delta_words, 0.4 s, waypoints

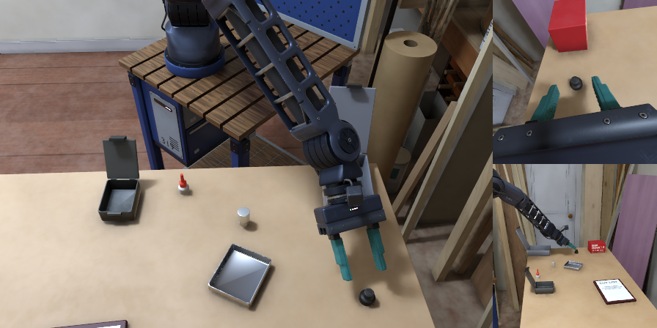R 207 660 380, 24 62 -75, -95 0 -31, 56. Camera 718, 0 72 69, 100 0 0

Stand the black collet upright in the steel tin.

R right 11 down 40 near 31 cw 1
